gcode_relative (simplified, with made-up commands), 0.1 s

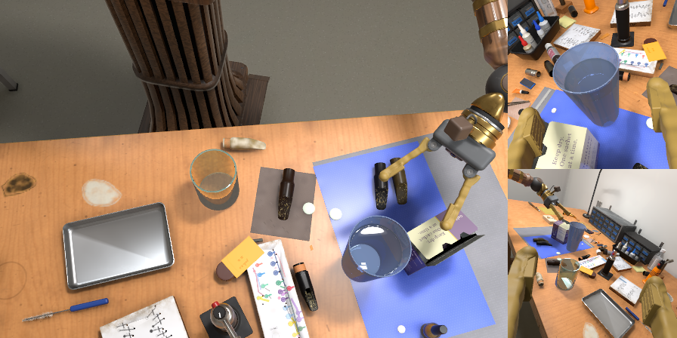R 382 -113 1258, 38 92 -11, 93 -37 5, 100. L 523 580 1080, 73 -47 -49, -54 -84 -1, 100. Camera 787 382 1774, -36 -8 -93, -18 98 -1

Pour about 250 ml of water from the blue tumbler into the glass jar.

G4 P0
